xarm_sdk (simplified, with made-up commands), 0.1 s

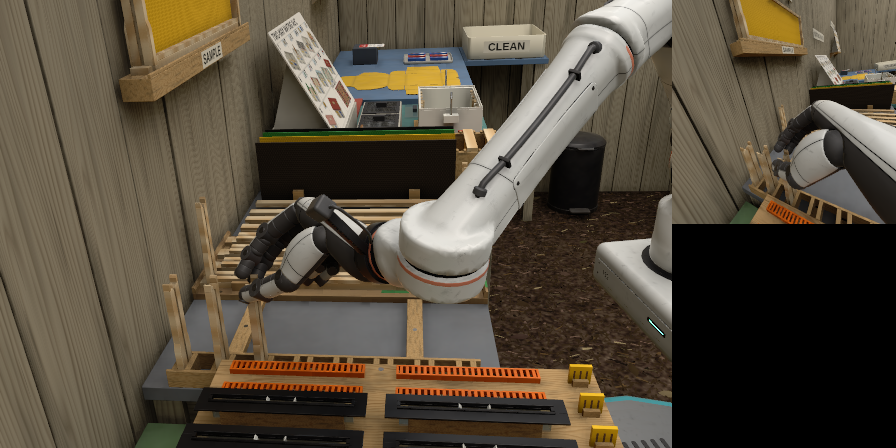R 776 160 148, 75 -19 -63, -3 -97 25, 16, tips 22 48 176, 33 81 176, 9 90 178, -14 57 85, -30 57 77. Base. Camera 703 847 537, -5 -91 -42, -100 8 -5
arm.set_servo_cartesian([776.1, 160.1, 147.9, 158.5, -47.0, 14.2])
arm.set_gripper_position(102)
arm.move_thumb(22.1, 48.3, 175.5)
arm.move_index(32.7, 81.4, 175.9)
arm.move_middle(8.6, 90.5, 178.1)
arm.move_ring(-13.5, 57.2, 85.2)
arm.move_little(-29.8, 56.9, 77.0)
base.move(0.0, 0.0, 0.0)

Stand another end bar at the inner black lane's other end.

arm.set_servo_cartesian([775.8, 160.5, 149.7, 158.6, -47.0, 14.2])
arm.set_gripper_position(8)
arm.move_thumb(22.3, 59.3, 172.5)
arm.move_index(32.7, 81.6, 175.8)
arm.move_middle(8.2, 79.6, 174.7)
arm.move_ring(-14.6, 58.0, 82.3)
arm.move_little(-29.6, 57.5, 74.8)
base.move(-0.1, 0.0, 0.0)
